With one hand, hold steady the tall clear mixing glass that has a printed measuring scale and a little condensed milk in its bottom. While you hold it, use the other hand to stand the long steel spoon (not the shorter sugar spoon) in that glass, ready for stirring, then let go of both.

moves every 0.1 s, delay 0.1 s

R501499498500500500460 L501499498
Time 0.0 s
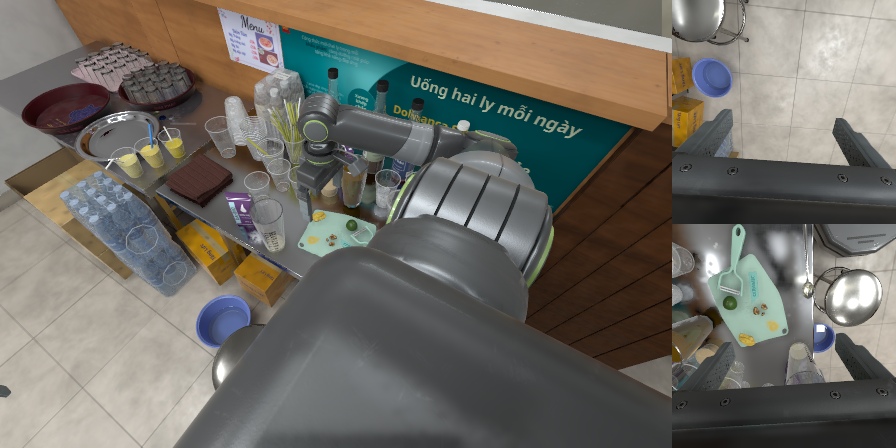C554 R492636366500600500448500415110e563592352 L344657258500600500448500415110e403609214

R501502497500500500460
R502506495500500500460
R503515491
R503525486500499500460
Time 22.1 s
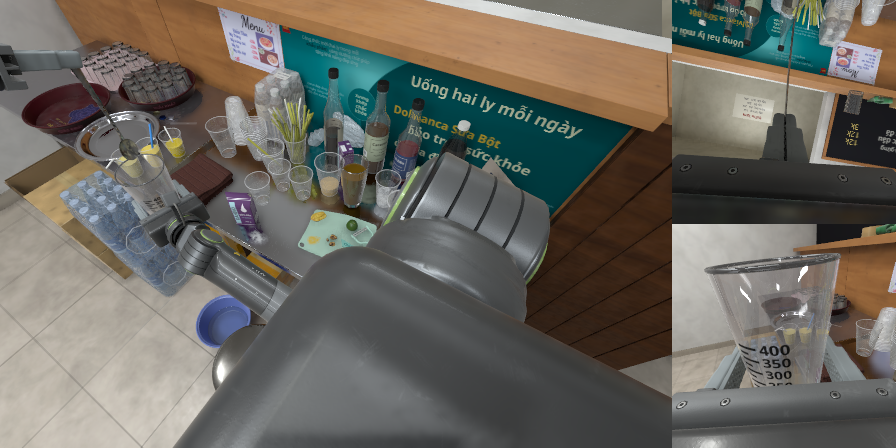C554 R401625362431509572572500569075e502635287 L406555363551534579414511550001e412560259

L498524492503500498500
L497534490505499497500
L496540489506499496500
L496542489506500496500
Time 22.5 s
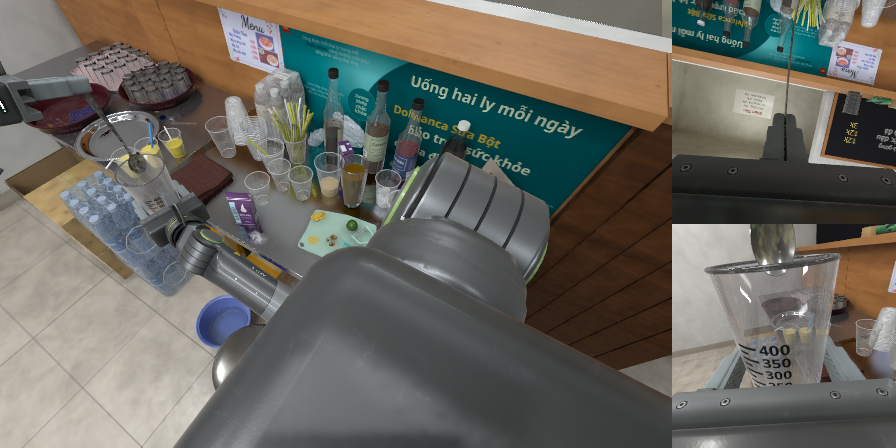C554 R401625362431509572572500569075e502635287 L404568361551528582414511550001e414576255

L497541489505500496500
L497540489505500497500
L496538489505500497500
L496536489505500497500
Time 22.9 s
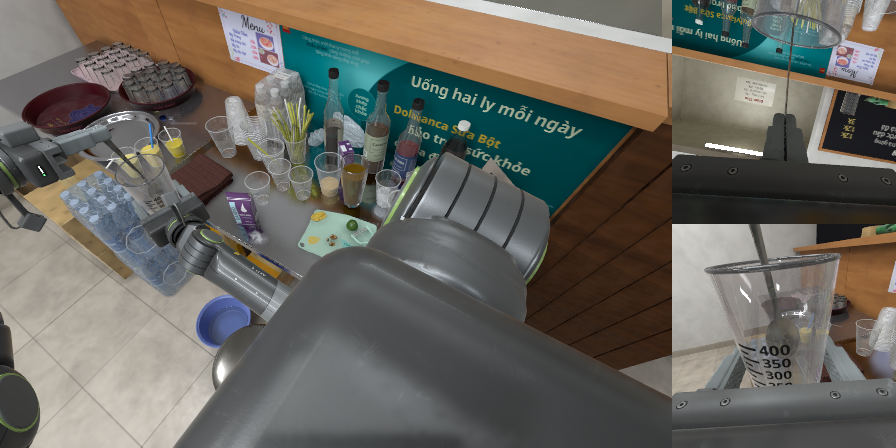C554 R401625362431509572572500569075e502635288 L402586357552518583415511551001e415588250

L497530492504500498500
L499524494502500499500
L500517496
L501510497
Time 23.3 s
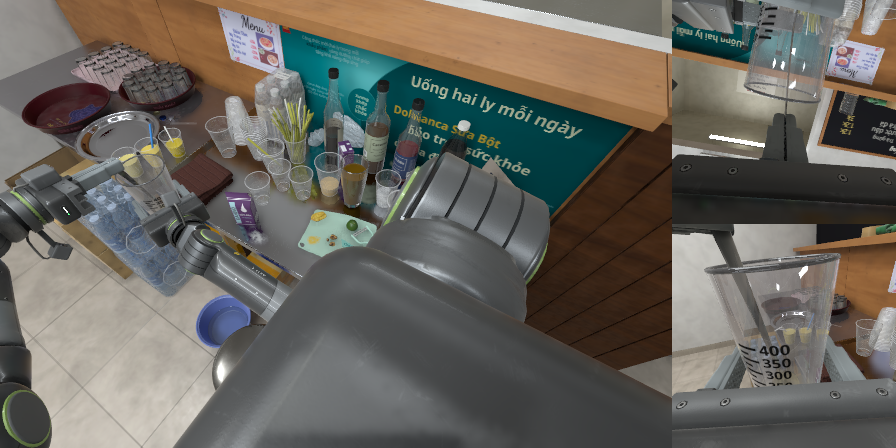C554 R402625362431509572572500569075e503635288 L401600355553512584415512551001e416590249

L501503497
hold
hold
hold
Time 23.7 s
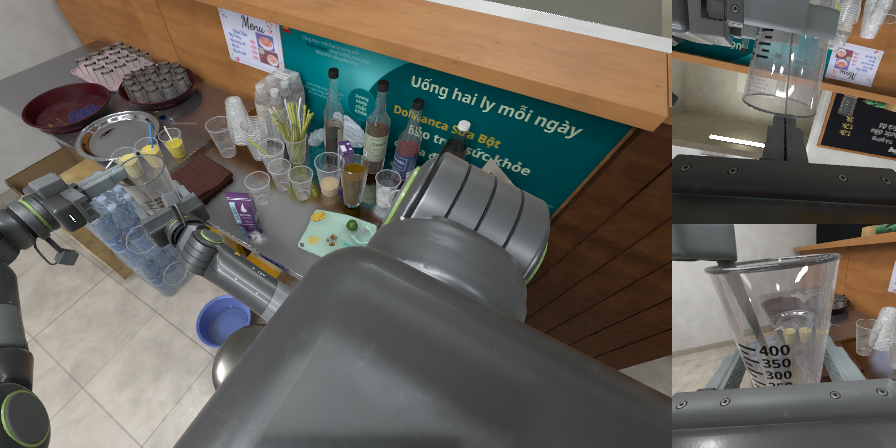C554 R402626362431509572572500569075e503635288 L401601355553512584415511551001e415590249

L502499497500500500540
L502499497500500500540
L501499497500500500540
L501499496500500500540
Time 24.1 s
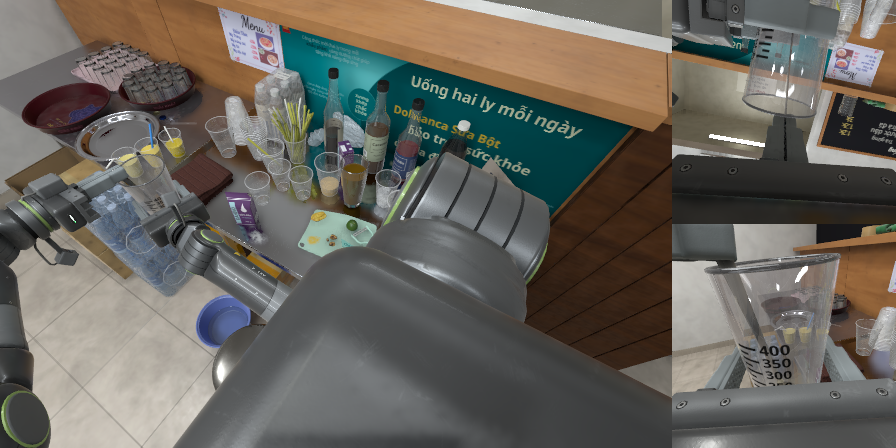C554 R401625362431509572572500569075e502635288 L401602355553512584415512551009e415590249

L501498496500500500529
L501499496
L500498496
L500498495
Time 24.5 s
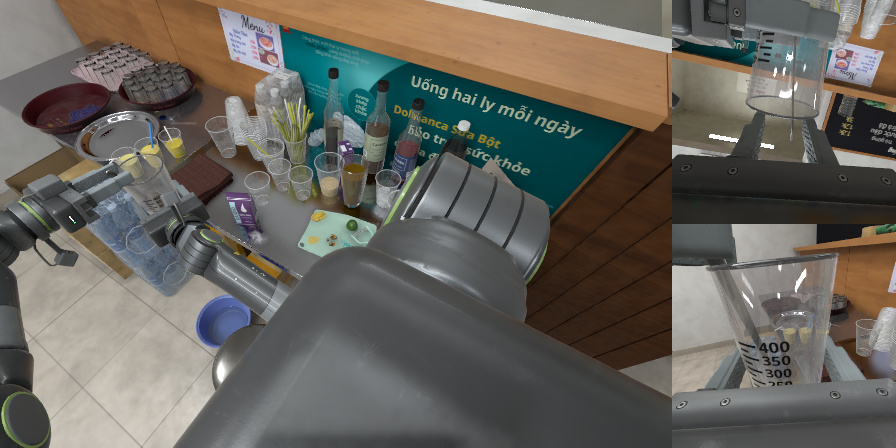C554 R401625362431509572572500569075e502635288 L400602354553512584415512551041e415590249

L499498493
L497497490
L495495486
L489493477
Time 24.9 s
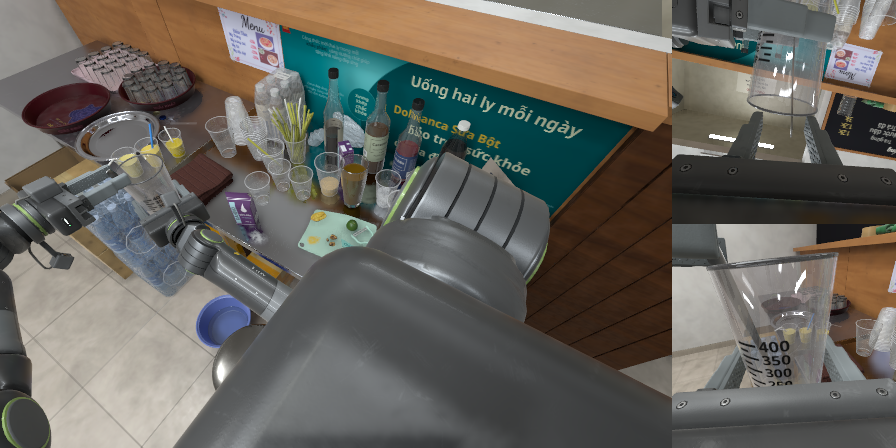C554 R401625362431509572572500569075e502635287 L399601352552512584415512551045e415592247

R501499499 L483491469
R506501501500501500500 L481490465
R514505504500503500500 L482490466
R525511510500505500500 L487492475
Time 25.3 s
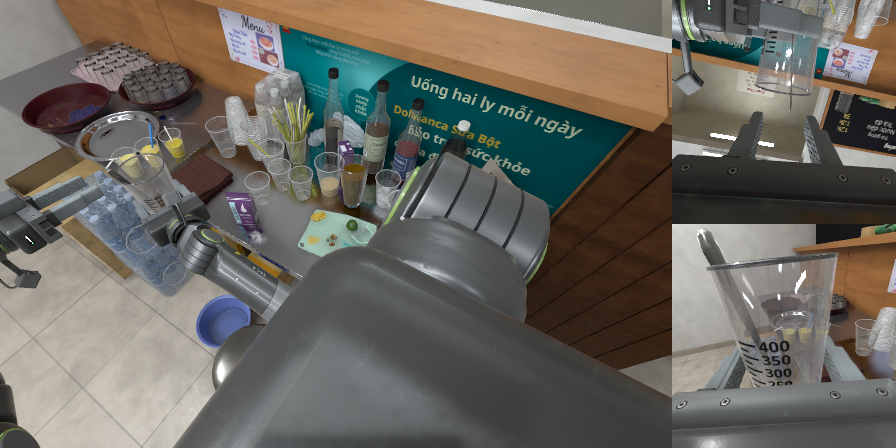C554 R402626363432509572573500569075e503636288 L392598341552512584415512551045e412599240

R535517515500507500500 L493494485
R542524519500509500500 L498497493
R544529519500509500500
R543532518500509500500
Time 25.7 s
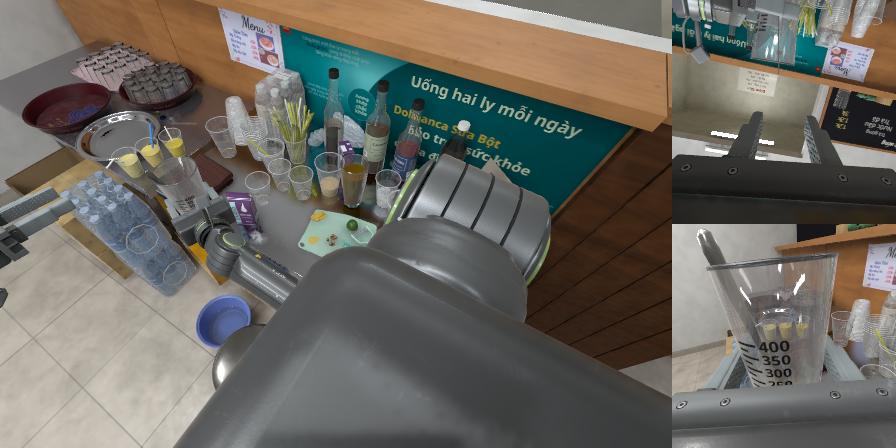C554 R419636371441509580580500560075e516638290 L388596334553512584415512551045e410601235

R540534516501509500500
R537538514500508500500
R534541513500508500500
R533543513500507500500
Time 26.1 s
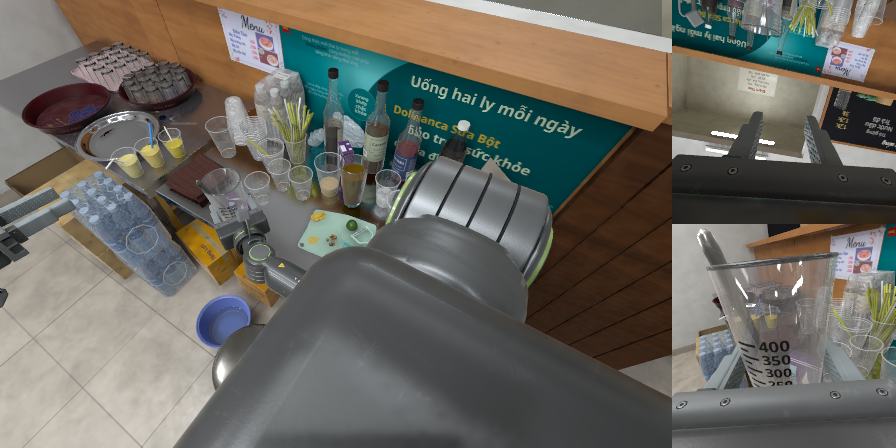C554 R434650378450509586586500551075e524638291 L387596334553512584415512551045e409600235

R530542511500506501500
R526542510500506501500
R519540508500504500500
R511534505500502500500
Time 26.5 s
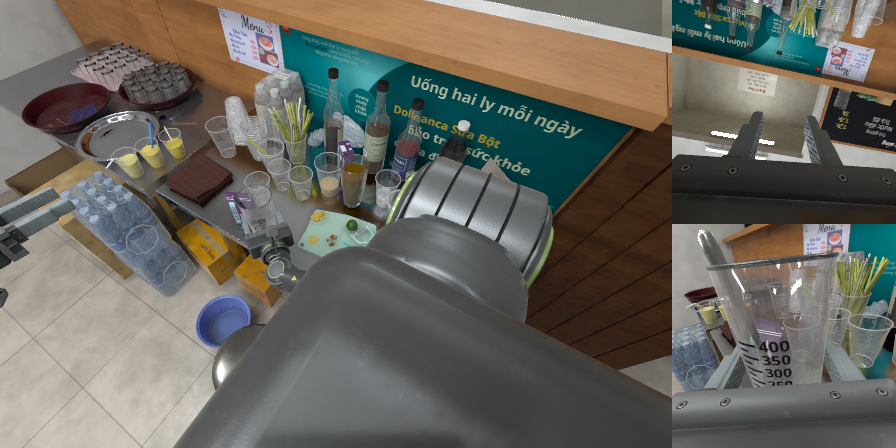C554 R448672384459508591591500541075e525638296 L387596334553512584415512551045e409600235

R505528502
R501518500
R501510499
R500504499
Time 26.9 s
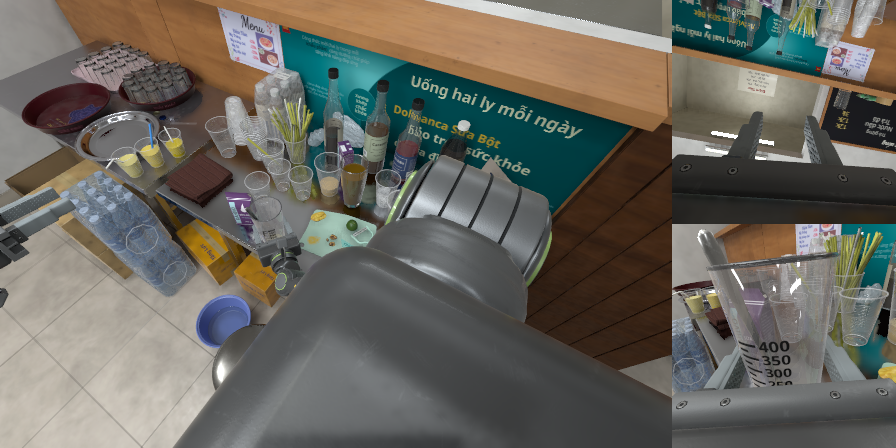C554 R450682385460508591592500540075e522637299 L387596334553512584415512551045e409600235

hold
hold
hold
hold
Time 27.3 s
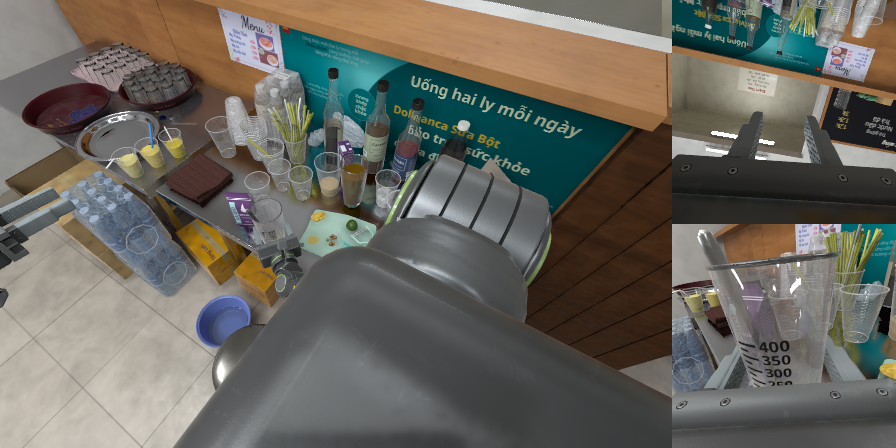C554 R450684386460508591592500540075e521637300 L387596334553512584415512551045e409600235

hold
L501498499
L500498499
hold
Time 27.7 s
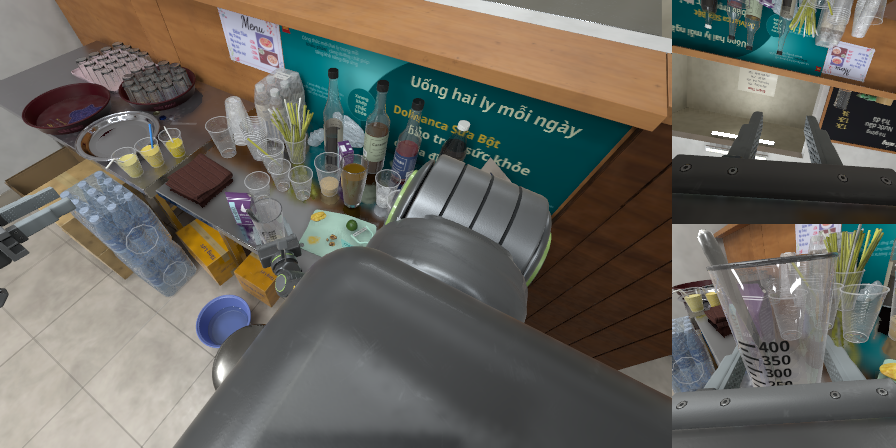C554 R450684386460508591592500540075e521637300 L387596334553512584415512551045e409600235

R501499498499500500500
hold
hold
R501499499500500500535
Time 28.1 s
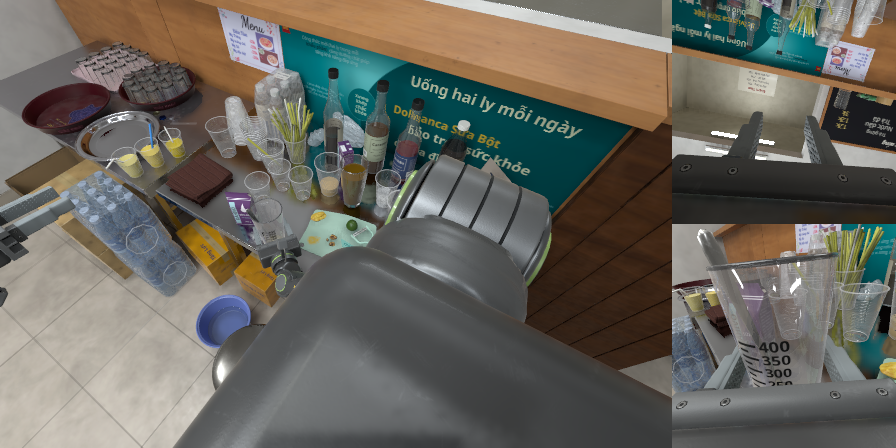C554 R450684385460509591592500540075e521637300 L387596334553512584415512551045e409600235

R501499498
hold
R501499498
R501499497
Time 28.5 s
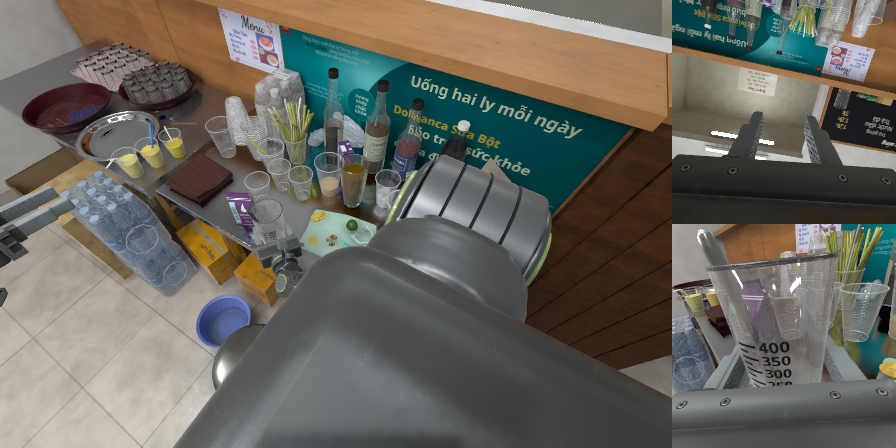C554 R450684385460509591592500540091e521637299 L387596334553512584415512551045e409600235

R501499497
R501498497
R502498495
R504497492
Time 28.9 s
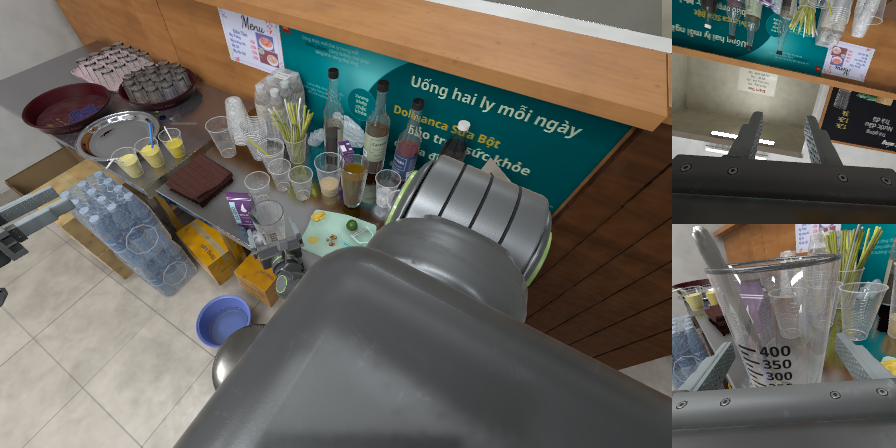C554 R450684384460509591592500540110e522637299 L387596334553512584415512551045e409600235

R505495487
R509493477
R514491468
R517489460
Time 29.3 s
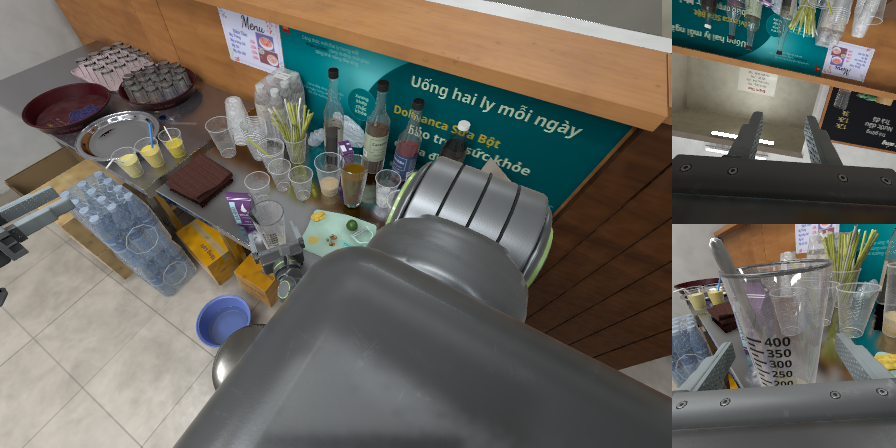C554 R453682378460509591592500540110e526638293 L387596334553512584415512551045e409600235

R518487456
R517488459
R515490465
R511493475
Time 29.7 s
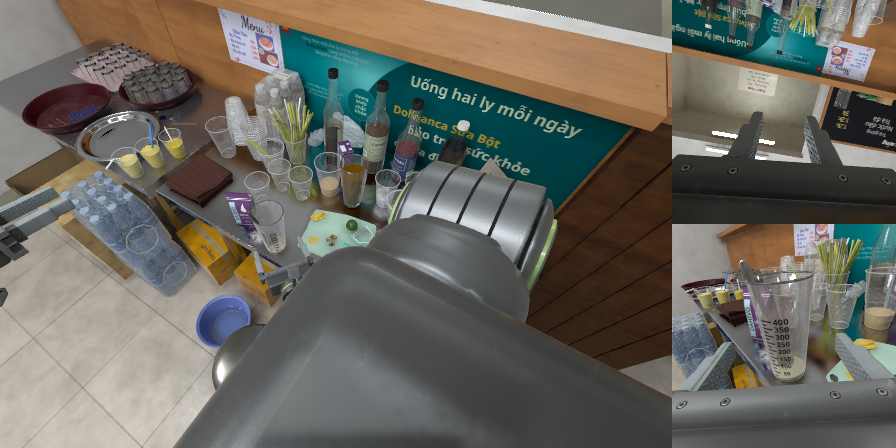C554 R460678361460509591592500540110e536637275 L387596334553512584415512552045e409600235

R506495485
R503497494
R501499498
hold
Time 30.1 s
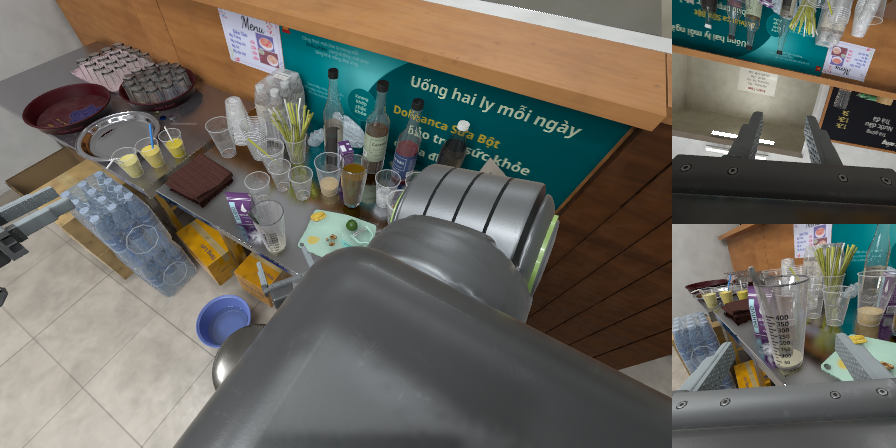C554 R464675354460509591592500540110e539636267 L387596334553512584415512551045e409600236

hold
hold
hold
hold
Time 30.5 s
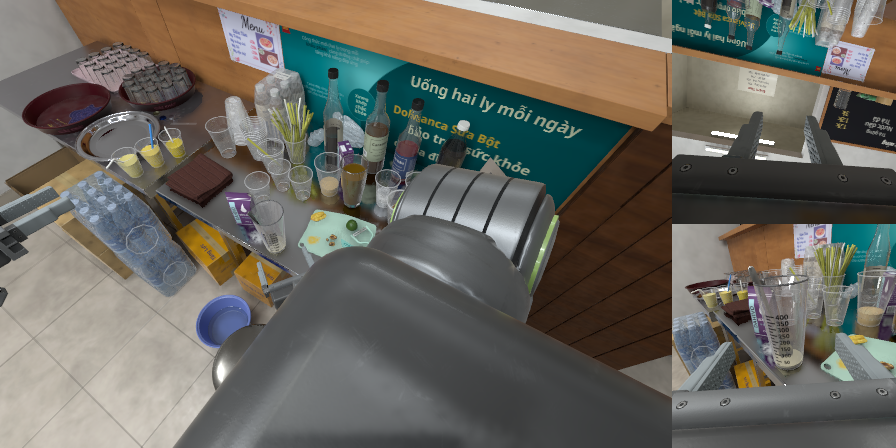C554 R464676354460509591592500540110e539635267 L387596334553512584415512551045e409600235

R500500499
hold
hold
hold
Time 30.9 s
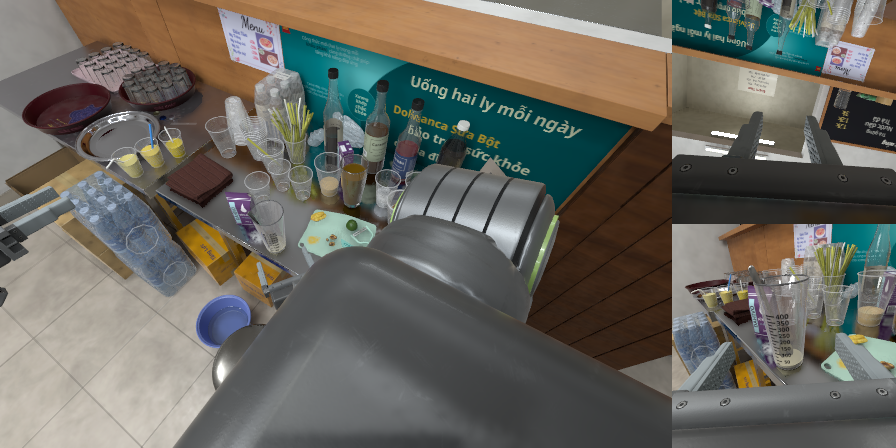C554 R464676354460509591592500540110e539636267 L387596334553512584415512551045e409600235

hold
hold
hold
hold
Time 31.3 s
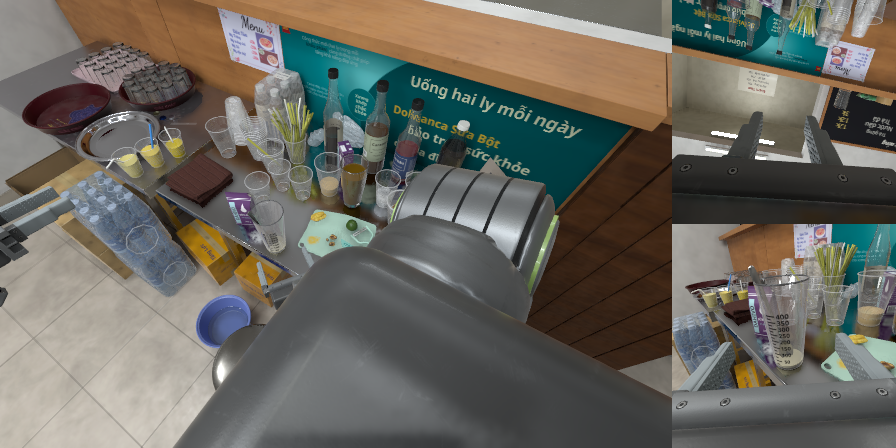C554 R464676354460509591592500540110e538636267 L387596334553512584415512551045e409600235

hold
hold
hold
hold
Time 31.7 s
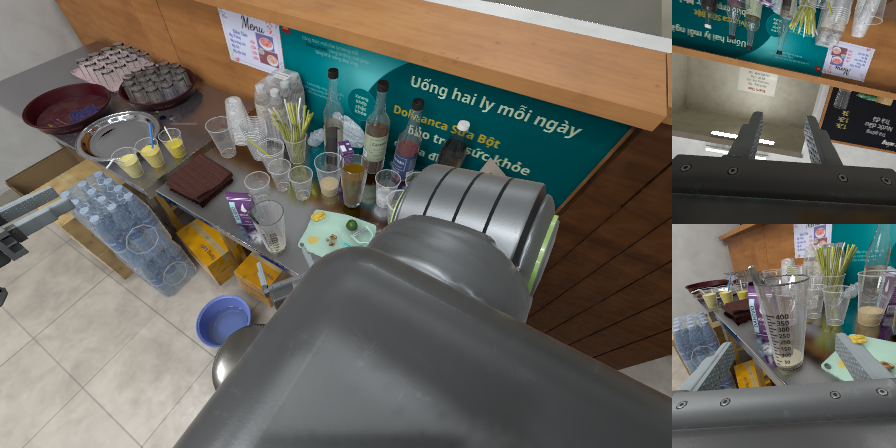C554 R464676354460509591592500540110e538636267 L387596334553512584415512551045e409600235

hold
hold
hold
hold
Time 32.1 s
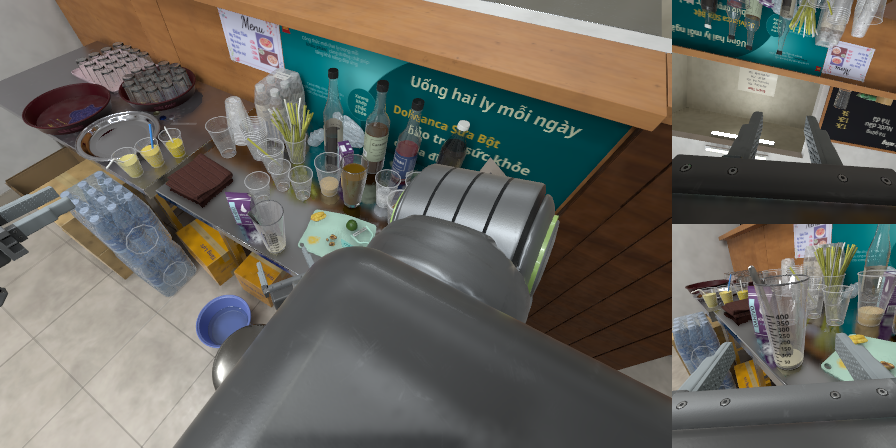C554 R464676354460509591592500540110e538636267 L387596334553512584415512551045e409600235

done
